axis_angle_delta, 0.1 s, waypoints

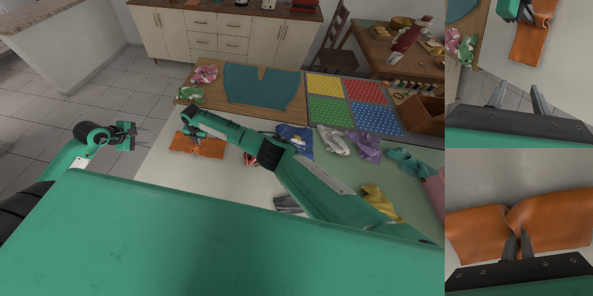R 535 238 834, 0 0 -100, 0 -100 0, 9. L 435 436 961, 58 -19 -79, -81 -10 -57, 46. Base. Head 12 58. Camera 122 18 1501, 52 11 -85, 21 -98 0

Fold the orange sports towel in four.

right position: -0.1 -0.2 3.8; rotation: -0.62 0.78 0.00 0.1; gripper: 0.6
left position: 0.0 -0.1 0.0; rotation: 0.71 -0.70 0.09 0.6
base: 0.0 0.1 0.0
head: -0.3 0.0
